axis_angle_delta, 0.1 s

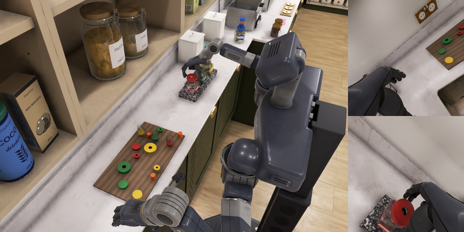R 523 -462 133, -1 0 -100, 100 6 -1, 68, tips 15 5 124, 24 88 125, 6 88 126, -10 41 63, -21 39 59. L 299 457 259, 0 0 -100, -100 0 0, 96, tips 15 12 123, 21 -106 124, 4 -106 125, -13 -107 122, -28 -104 102. Base. Camera 37 760 1047, 32 -66 -68, -90 -44 0

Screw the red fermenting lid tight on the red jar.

right position: 0.0 -0.1 0.0; rotation: 0.00 0.00 1.00 22.0; gripper: 6.7; thumb: 0.0 0.0 0.0; index: 0.0 0.0 0.0; middle: 0.0 0.0 0.0; ring: 0.0 0.0 0.2; little: 0.0 0.1 0.0
left position: 0.0 0.0 0.0
base: 0.0 0.0 0.0
